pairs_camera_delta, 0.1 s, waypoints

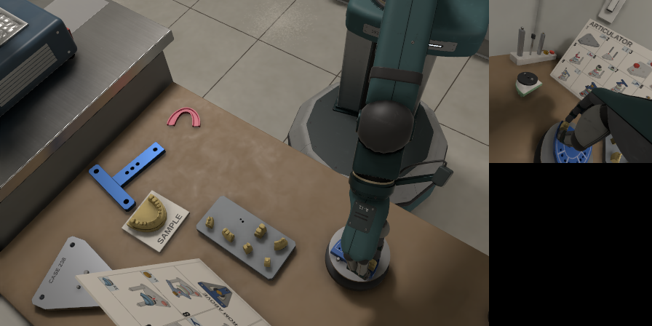R 203 160 730, 29 59 75, -56 74 -37, 9, tips 16 30 124, 16 65 126, 6 43 70. Camera 797, -9 -52 -85

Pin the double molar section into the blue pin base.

position x=+0 y=-3 z=-5 rotation rx=+0.3 ry=-0.2 rz=-0.2 grip=+1 thumb thumb_x=-1 thumb_y=-1 thumb_z=+0 index index_x=-1 index_y=+1 index_z=+0 middle middle_x=+0 middle_y=+0 middle_z=+3
